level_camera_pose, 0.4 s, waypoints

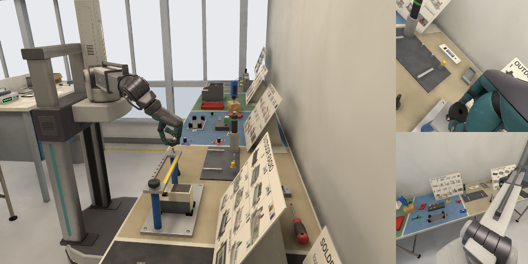R -102 393 998, 0 100 0, 100 0 4, 10, tips 15 24 122, 15 65 123, 7 32 70, -8 28 64, -17 31 56. Base. Camera 587, -1 34 94, 100 3 0
R474598500500600500600500504010t500500500i500500500m500500500r500500500l500500500 B500500500

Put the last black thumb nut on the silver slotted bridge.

R475599499500600500600500504000t501513497i502489498r500500499l501500502
